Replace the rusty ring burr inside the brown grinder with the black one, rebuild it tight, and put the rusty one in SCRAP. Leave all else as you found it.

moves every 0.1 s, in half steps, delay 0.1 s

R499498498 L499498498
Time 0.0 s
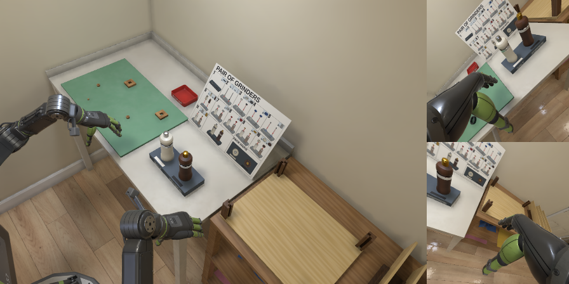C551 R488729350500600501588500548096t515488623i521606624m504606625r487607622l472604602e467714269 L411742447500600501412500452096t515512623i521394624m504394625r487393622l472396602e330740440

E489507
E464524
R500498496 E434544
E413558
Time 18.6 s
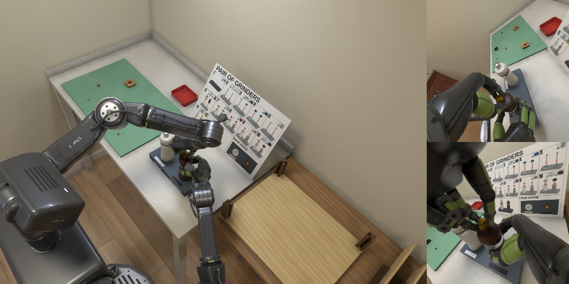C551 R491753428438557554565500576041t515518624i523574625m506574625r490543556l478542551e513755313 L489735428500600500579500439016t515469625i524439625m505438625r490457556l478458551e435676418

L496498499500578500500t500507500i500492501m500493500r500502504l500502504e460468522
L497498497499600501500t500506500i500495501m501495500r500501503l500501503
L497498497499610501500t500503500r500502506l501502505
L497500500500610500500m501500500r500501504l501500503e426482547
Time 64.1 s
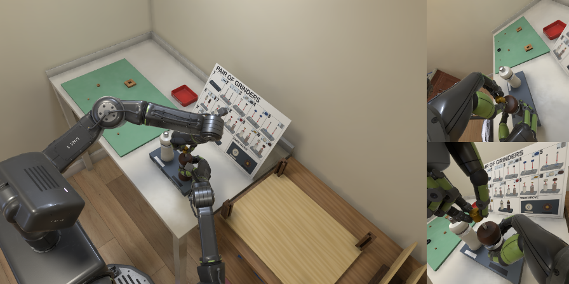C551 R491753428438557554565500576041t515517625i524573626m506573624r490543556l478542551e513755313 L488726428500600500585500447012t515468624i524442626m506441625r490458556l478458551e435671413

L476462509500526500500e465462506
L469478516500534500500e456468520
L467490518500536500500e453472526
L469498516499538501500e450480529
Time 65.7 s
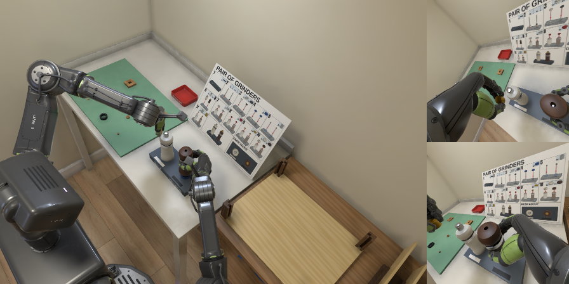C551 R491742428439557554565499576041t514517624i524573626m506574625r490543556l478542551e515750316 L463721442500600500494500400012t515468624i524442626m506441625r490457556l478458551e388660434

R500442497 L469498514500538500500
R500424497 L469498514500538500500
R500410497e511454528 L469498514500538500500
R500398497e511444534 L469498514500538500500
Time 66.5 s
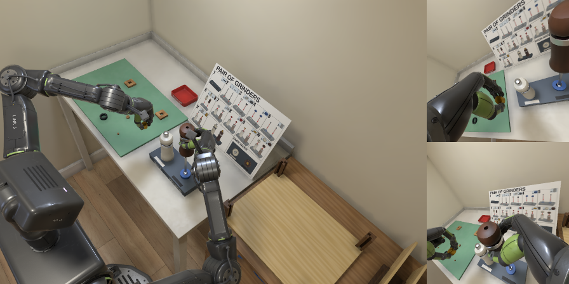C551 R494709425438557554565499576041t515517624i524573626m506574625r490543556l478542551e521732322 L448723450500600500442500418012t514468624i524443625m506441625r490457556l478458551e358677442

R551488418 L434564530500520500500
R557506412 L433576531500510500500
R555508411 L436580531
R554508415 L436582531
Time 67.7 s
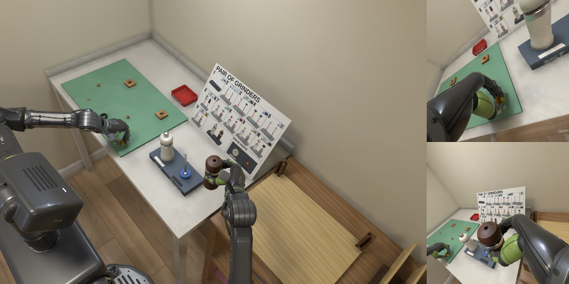C551 R514710393438557554565499576041t515517624i524573626m506574625r490543556l478542551e527736293 L422770464500600500435500424012t514468624i524442625m506441625r490457556l478458551e330712435

hold
hold
hold
hold
hold
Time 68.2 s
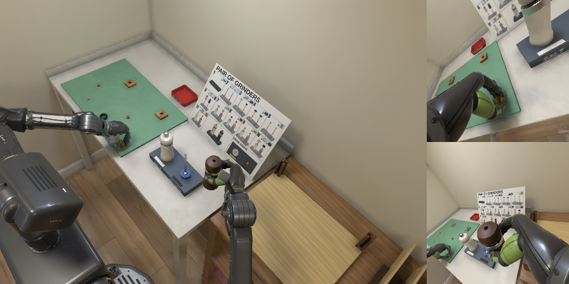C551 R514710393439557554565499576041t515517624i524573626m506574625r490543556l478542551e527736293 L422771464500600500435500424012t514468624i524442625m506441625r490457556l478458551e330712435

hold
R501498496 L500496497
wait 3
L500498497
L500502497
L500506497
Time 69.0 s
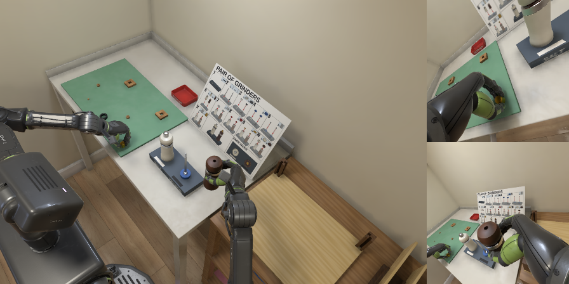C551 R514710393439557554565499576041t515517624i524573626m506574625r490543556l478542551e527736292 L422771464500600500435500424012t514468624i524442625m506441625r490457556l478458551e330712435

L500508497
L499508499
L499508499
L500496497
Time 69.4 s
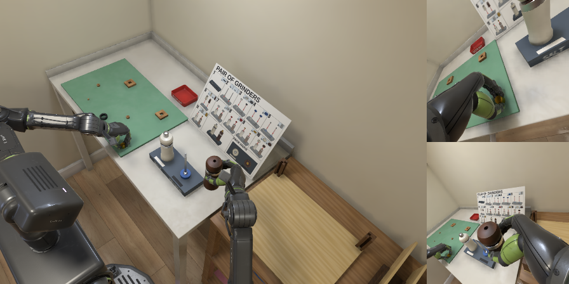C551 R514710393439557554565499576041t515517624i524573626m506574625r490543556l478542551e527736292 L422773464501600500435500424012t514468624i524443625m506441625r490457556l478458551e330712435

hold
hold
L499498499
hold
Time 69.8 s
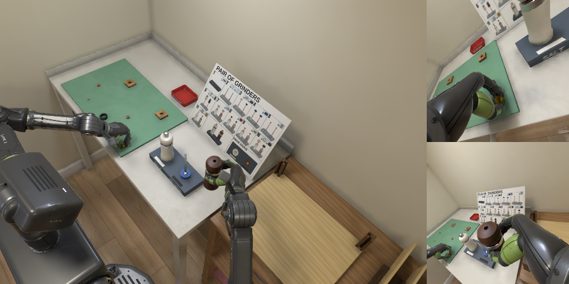C551 R514710393439557554565499576041t515517624i524573626m506574625r490543556l478542551e527736292 L422773464500600500435500424012t514468624i524442625m506441625r490457556l478458551e330712435

hold
Lt502488497i498508498m500504499
Lt501496499i499503499m500501499
Lt500501500i500499500m500499500
Lt500503500i500497500m500497500
Lt500505500i500495500m500495500
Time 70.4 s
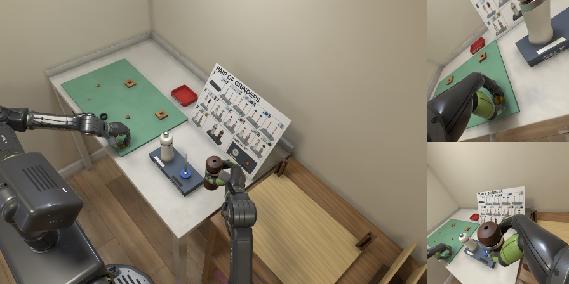C551 R514710393439557554565499576041t515517624i524573626m506574625r490543556l478542551e527736292 L422773464500600500435500424016t514470624i524440626m506439625r490457556l478458551e330712435

Lt501509500i500488499m500489500r500502503l501502503
Lt501505500m500492500r500501503l500501504
Li500494500r500502506l501502505
L500494497r500501504l500501502
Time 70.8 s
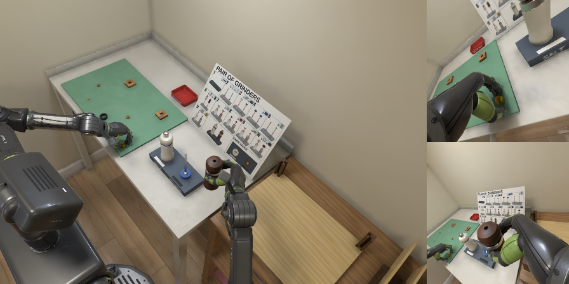C551 R514710393439557554565499576041t515517624i524573626m506574625r490543556l478542551e527736292 L422773464500600500435500424033t515477624i524429625m506429625r490459560l478460555e330712435

L500482497i500501500l500500502
L500468497r500500502l500500502
L499454499r500500502
L500448497r500500502l501500502
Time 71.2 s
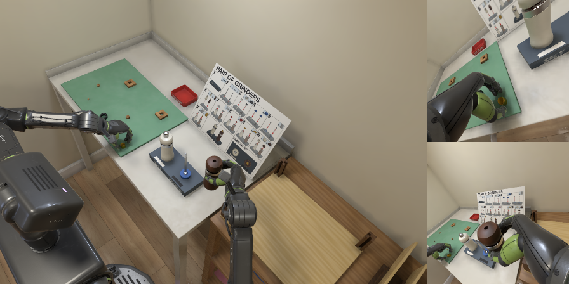C551 R514710393438557554565499576041t515517624i524573626m506574625r490543556l478542551e527736292 L422767464500600500435500424033t515477624i524430625m506429625r490459564l478460557e330712435

L500454497r500500502
L500468497
L500482497l500501501
hold
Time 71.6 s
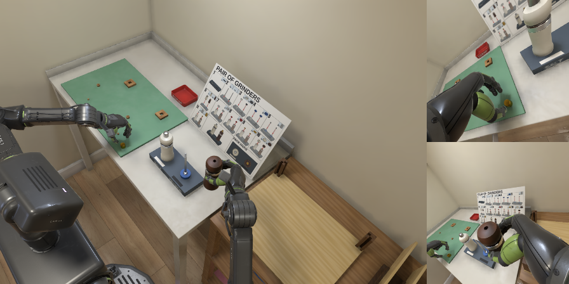C551 R514710393438557554565499576041t515517624i524573626m506574625r490543556l478542551e527736292 L422761464500600500435500424032t515477624i524430625m506429625r490459565l479460559e329712435

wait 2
Lt500501501i500498501m500501500
Lt500508502i498489503m499508496
Lt500520502i496477502m499524477
Lt500529499i494473498m499524462
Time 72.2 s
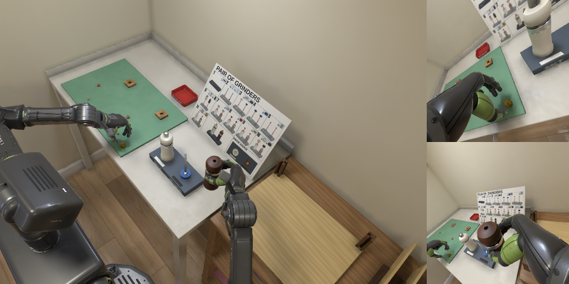C551 R514710393439557554565499576041t515517624i524573626m506574625r490543556l478542551e527736292 L422761464500600500435500424042t515486626i522416628m504442617r490459566l478461559e329712435

Lt500526497i494478496m502513462
Li495488496m501502477
Lm500501489
Lm500501494
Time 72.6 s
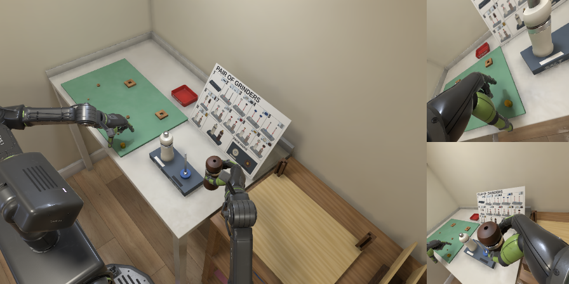C551 R514710393439557554565499576041t515517624i524573626m506574625r490543556l478542551e527736292 L422761464500600500435500424071t515511623i515395624m506455578r490459566l478461559e329712435

Li500499500
hold
hold
hold
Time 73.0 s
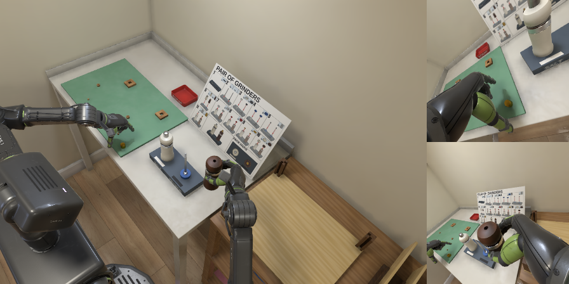C551 R514710393439557554565499576041t515517624i524573626m506574625r490543556l478542551e527736292 L422761464500600500435500424072t515512623i515394624m506456574r490459566l478461559e329712435

L511478492499494496500t501487502i500514502
L526458484495488491500t501483502i500517502
L541438477492480486500t500485501i500514501
L550424471490474481500t500490500i500510500
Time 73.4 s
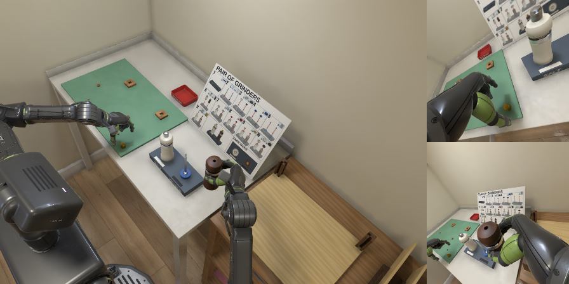C551 R514710393439557554565499576041t515517624i524573626m506574625r490543556l478542551e527736292 L427753462507600497442501419048t516496625i515411626m506456574r490459566l478461559e333709437

L554418467491472479500t500496500i500504500
L556418466489472477500t500496500i500504500
L559418466488474479500t500496500
L563422464489474480500t500498500
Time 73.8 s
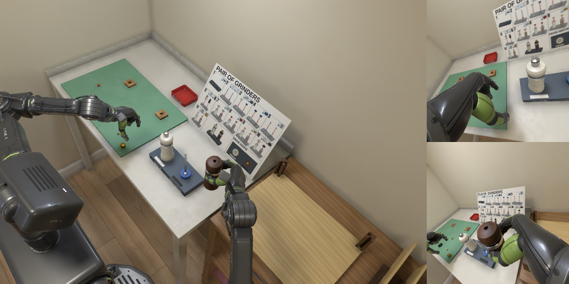C551 R514710393439557554565499576041t515517624i524573626m506574625r490543556l478542551e527736292 L440736455524597492460502409039t515490625i515417626m506456574r490459566l478461559e342699442

L572432459492478483500t500497500i500505500
L579446455493482487500t500502500i500500499
L587462452495488491500t500501500i500499500
L593478449497494494500
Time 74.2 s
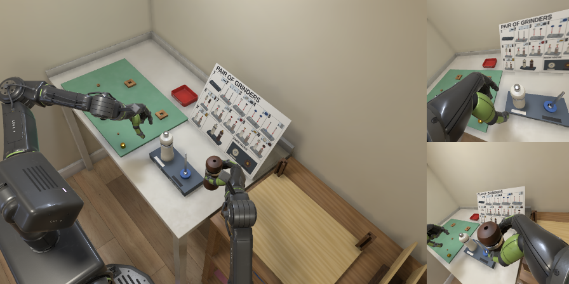C551 R514710393439557554565499576041t515517624i524573626m506574625r490543556l478542551e527736292 L457725446534593490472500404038t515490625i515418625m506456574r490459566l478461559e359686446

L596488447
L593492447501498499500
L592496448
L590502449
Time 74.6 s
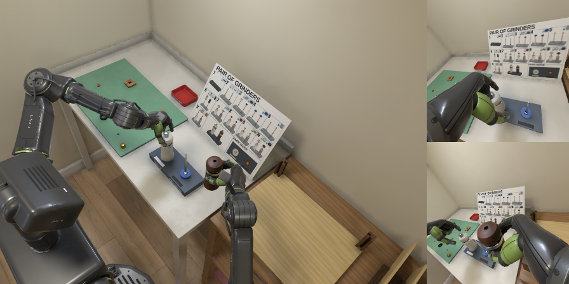C551 R514710393439557554565499576041t515517624i524573626m506574625r490543556l478542551e527736292 L477723435535593491474500403039t515490625i515417626m506456574r490459566l478461559e383678445

L569530462e579492487
L543558475
L517578489
L500586497
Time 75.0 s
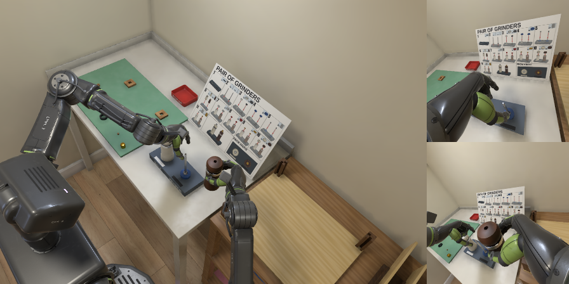C551 R514710393438557554565499576041t515517624i524573626m506574625r490543556l478542551e527736292 L489734429535593491474500403039t515490625i515417626m506456574r490459566l478461559e397679444

L494590500e512538513
L496590501e515538510
L499588499e520544509
L499584499e520546509
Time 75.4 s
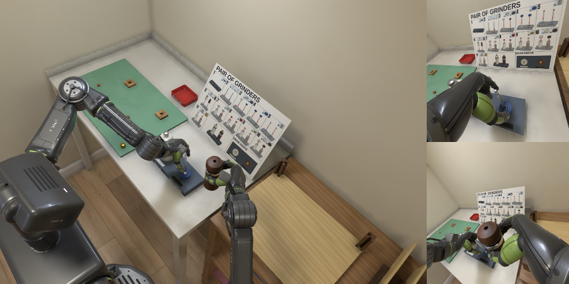C551 R514710393439557554565499576041t515517624i524573626m506574625r490543556l478542551e527736292 L488754429535593490474500403039t515490625i515417626m506456574r490459566l478461559e401688446

L496566499e514536506
L497544500
L497524500
Rt504532491 L499508499
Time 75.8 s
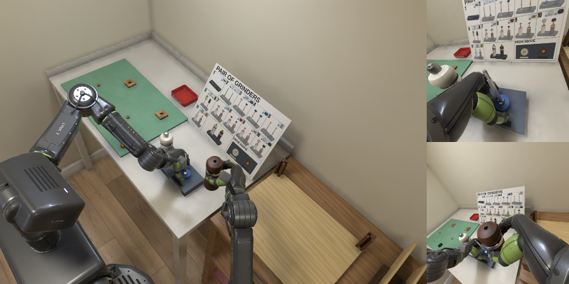C551 R514710393438557554565499576041t515517624i524573626m506574625r490543556l478542551e527736292 L488765429535593490474500403039t515490625i515417626m506456574r490459566l478461559e403694447

L499500499
hold
L497498500
hold
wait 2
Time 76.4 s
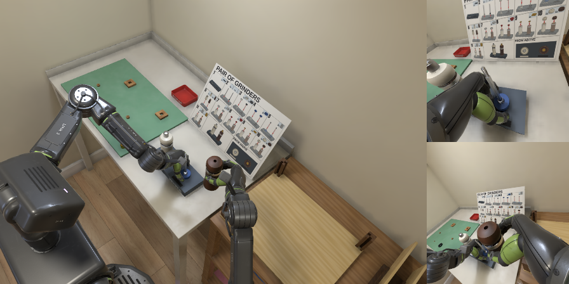C551 R514710393438557554565499576041t516517624i524573626m506573625r490543556l478542551e527736292 L488765429536593490474500403039t515490625i515417626m506456574r490459566l478461559e403695447

hold
L497498500
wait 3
L500508497
L501516496
L500514497
